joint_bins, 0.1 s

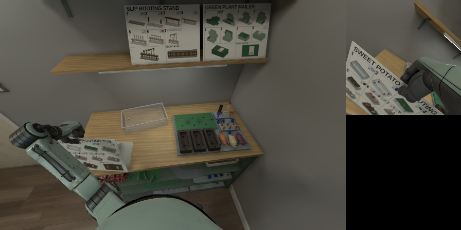R joints -42 37 95 -33 -105 39, 627 357 310, 5 -1 -100, 97 -24 5, 0, tips 19 45 147, 28 62 149, 6 60 149, -14 52 67. Torso joints 776. Base. Camera 108 -21 898, 68 -19 -71, -27 -96 0

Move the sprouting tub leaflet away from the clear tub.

130 126 128 133 132 126 0 128 128 128 128 128 128 128 128 128 128 128 128 128 128 128 128
